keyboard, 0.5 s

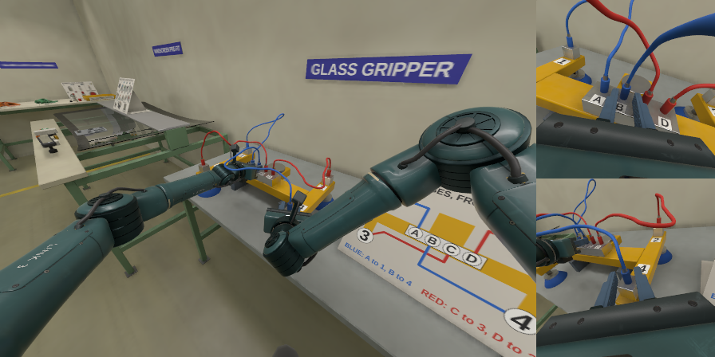R 65 348 407, 17 27 95, 98 1 -18, 30. L -50 356 678, 48 28 83, 87 1 -50, 26. Base. Camera 522, 0 52 85, 100 0 0

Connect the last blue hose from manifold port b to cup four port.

R> a4 r19 s44 L> a68 r5 s71 k9 e7 j6
